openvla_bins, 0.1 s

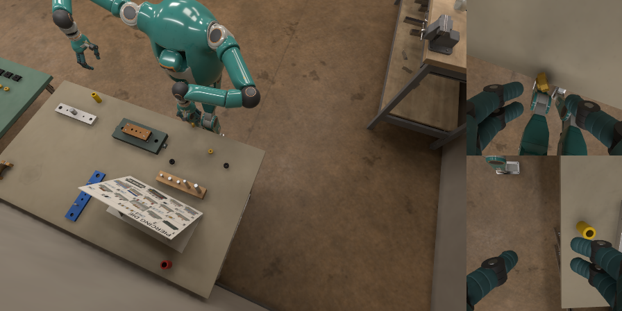R -715 -479 1228, 2 41 91, -38 85 -37, 53, tips 0 -36 145, 12 34 146, -12 34 146. L -220 -189 1247, 3 38 92, -100 -6 6, 42, tips 0 30 146, 12 -29 147, -12 -29 147. Base. Camera 1983, -2 -40 -92

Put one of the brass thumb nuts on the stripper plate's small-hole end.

128 128 128 128 128 128 108 128 128 128 128 128 128 128 128 128 128 129 129 130 144 163 85 128 128 128 128 128 128 128 128 128 128 128 128
